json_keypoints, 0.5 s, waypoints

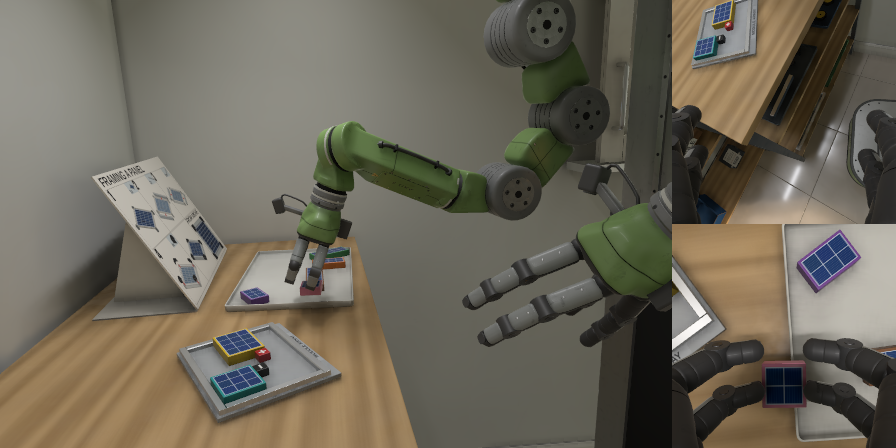R 487 -277 56, 33 -14 -93, -37 -93 0, 27, tips 18 -21 131, 18 21 131, -18 23 131, -18 -23 132. L 350 165 140, 33 -62 -71, -94 -17 -28, 126, tips 18 74 147, 18 -74 147, -18 -74 147, -18 74 147. Base. Camera 665 527 350, -29 -93 -23, -95 31 -5
{"right": {"points": [447.5, -260.9, 168.2, 495.9, -255.4, 56.1, 478.7, -298.9, 56.3], "thumb": [18.4, -21.3, 131.0], "index": [18.4, 21.4, 130.8], "middle": [-18.4, 22.6, 131.3], "ring": [-18.4, -23.3, 131.6]}, "left": {"points": [310.7, 239.4, 225.7, 280.9, 152.4, 119.5, 418.8, 177.2, 161.1], "thumb": [18.4, 74.0, 146.6], "index": [18.4, -74.1, 146.5], "middle": [-18.4, -74.1, 146.5], "ring": [-18.4, 74.1, 146.5]}, "base": [0.0, 0.0, 0.000]}

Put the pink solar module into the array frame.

{"right": {"points": [524.8, -176.4, 171.7, 568.5, -155.3, 59.5, 566.2, -202.0, 59.5], "index": [18.4, 21.6, 131.1], "middle": [-18.4, 17.6, 129.2], "ring": [-18.4, -17.4, 129.6]}, "left": {"points": [311.1, 239.6, 225.2, 281.4, 152.6, 119.0, 419.2, 177.3, 160.7]}, "base": [-0.1, 0.0, 0.000]}
